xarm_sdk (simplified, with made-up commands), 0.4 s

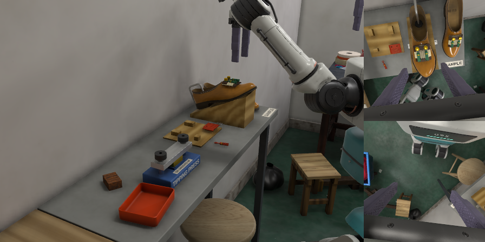R 303 -34 365, 0 0 -100, 0 100 0, 128. L 429 381 250, 0 0 -100, 81 -59 0, 80. Base. Camera -880 745 570, 91 -11 -39, -12 -99 0
right.set_servo_cartesian([303.0, -34.0, 364.8, 179.9, 0.0, 179.9])
right.set_gripper_position(850)
left.set_servo_cartesian([428.6, 380.7, 250.3, -180.0, 0.1, 53.8])
left.set_gripper_position(530)
base.move(0.0, 0.0, 0.0)

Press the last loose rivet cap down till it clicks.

finish()
